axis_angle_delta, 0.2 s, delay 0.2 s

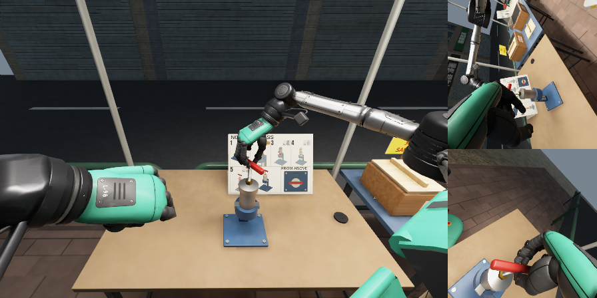R 465 -366 350, -1 -1 -100, 25 97 -1, 12, tips 13 32 124, 24 56 124, 7 62 126, -10 40 65, -21 40 59. L 324 -49 434, 48 -14 -86, 27 96 -1, 11, tips 15 -28 124, 15 -65 125, 6 -43 74, -10 -40 66, -21 -39 60. Base. Head -30 31. Camera 79 -45 700, 74 -43 -52, -50 -86 0

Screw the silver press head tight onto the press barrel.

right position: -0.1 0.0 -0.1; rotation: 0.01 -0.02 -1.00 48.5; gripper: 0.0; thumb: 0.6 3.0 -1.2; index: -0.3 -1.2 -0.5; middle: -0.2 -1.7 -0.9; ring: 0.0 0.0 -0.4; little: 0.1 0.0 -0.3
left position: 0.0 -0.1 0.0; rotation: 0.86 -0.41 0.31 0.1; gripper: 1.1; thumb: 0.0 0.0 0.0; index: 0.0 0.0 0.0; middle: 0.0 0.0 0.0; ring: 0.0 0.0 -0.1; little: 0.0 0.0 0.0
base: 0.0 0.0 0.0
